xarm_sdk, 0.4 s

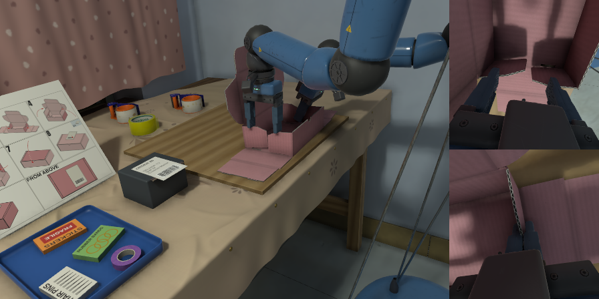R 484 -148 41, 42 5 -91, 10 -99 -1, 6. L 461 72 92, 2 0 -100, -100 -5 -2, 74. Base. Camera -93 785 434, 65 -64 -41, -73 -67 -11
right.set_servo_cartesian([483.6, -147.9, 41.2, -179.4, -25.1, 5.7])
right.set_gripper_position(58)
left.set_servo_cartesian([460.6, 71.9, 92.0, -178.8, -0.1, -86.9])
left.set_gripper_position(672)
base.move(0.0, 0.0, 0.0)

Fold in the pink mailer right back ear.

right.set_servo_cartesian([484.6, -147.6, 40.3, -179.8, -24.9, 5.7])
right.set_gripper_position(0)
left.set_servo_cartesian([451.1, 105.4, 116.0, -182.8, -5.6, -71.0])
left.set_gripper_position(251)
base.move(-0.1, 0.0, 0.0)
